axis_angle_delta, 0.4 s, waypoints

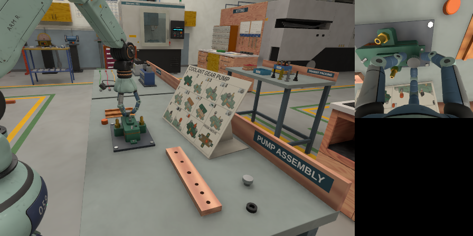R 344 333 88, 0 0 -100, 55 84 0, 36, tips 0 -26 147, 22 13 146, -22 13 146. Base. Camera 263 -536 409, 32 87 -38, 94 -33 2

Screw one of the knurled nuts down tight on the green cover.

position: 0.0 0.0 0.0; rotation: 0.00 0.00 1.00 55.4; thumb: 0.0 0.0 0.0; index: 0.0 0.0 0.0; middle: 0.1 0.1 0.0
base: 0.0 0.0 0.0
